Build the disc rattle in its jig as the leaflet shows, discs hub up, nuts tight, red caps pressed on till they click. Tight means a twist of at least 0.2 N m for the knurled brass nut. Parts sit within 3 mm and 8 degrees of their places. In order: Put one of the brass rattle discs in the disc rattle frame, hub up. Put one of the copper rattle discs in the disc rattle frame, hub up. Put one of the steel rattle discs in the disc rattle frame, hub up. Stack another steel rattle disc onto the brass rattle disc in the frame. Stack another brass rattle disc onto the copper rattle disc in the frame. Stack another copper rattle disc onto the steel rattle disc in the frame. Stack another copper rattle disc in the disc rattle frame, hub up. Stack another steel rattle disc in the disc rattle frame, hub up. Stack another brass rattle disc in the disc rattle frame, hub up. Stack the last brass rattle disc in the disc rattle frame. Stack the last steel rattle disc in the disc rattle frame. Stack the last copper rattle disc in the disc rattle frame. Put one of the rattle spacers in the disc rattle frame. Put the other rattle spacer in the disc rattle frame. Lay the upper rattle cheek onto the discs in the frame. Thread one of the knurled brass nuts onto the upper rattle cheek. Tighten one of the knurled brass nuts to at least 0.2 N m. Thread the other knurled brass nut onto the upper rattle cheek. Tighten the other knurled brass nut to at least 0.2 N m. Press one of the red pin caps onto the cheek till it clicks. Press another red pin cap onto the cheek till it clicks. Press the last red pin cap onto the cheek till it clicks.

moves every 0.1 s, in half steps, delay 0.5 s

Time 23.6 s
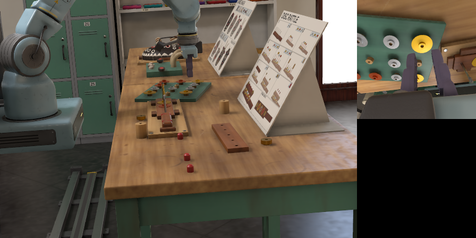C514 R505585722500600500507500400021e446479706

hold
hold
R496514498
R495528496
R494534495500502500500
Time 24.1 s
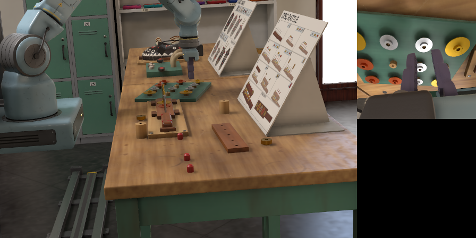C514 R506589732500600500507500400021e448484712

R492530496500502500496
R495520496
R499512496
R501506494
hold
hold
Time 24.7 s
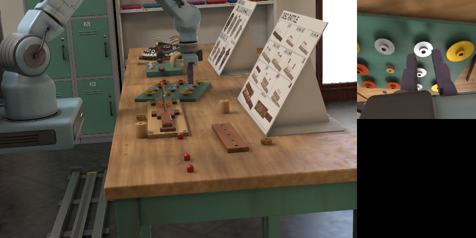C514 R504595731500600500506500400021e450486713

R500500500500498500483
hold
hold
hold
hold
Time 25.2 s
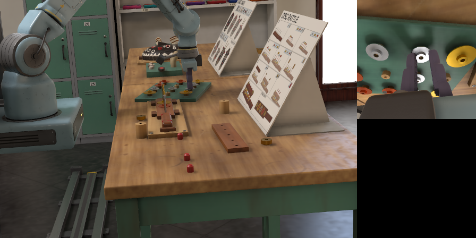C514 R504597730500600500506500400017e450487712

hold
hold
hold
R498484497
R496470488
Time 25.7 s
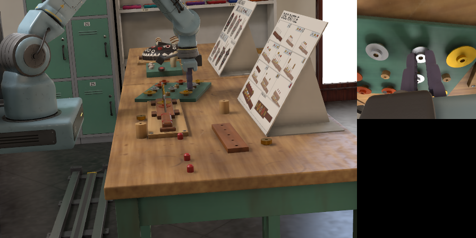C514 R504597730500600500507500400012e450487712

R491462463
R484466436
R477468409
R473472394
R472476388
R472478388
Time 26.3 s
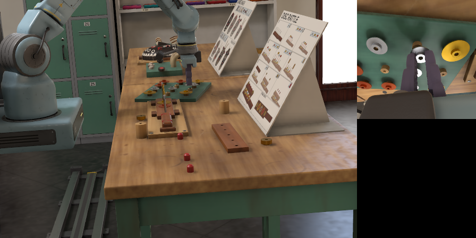C514 R503592726500600500507500400012e448483709

R470480386
R472480385
R472480388
R472480388
R473482394e481482452
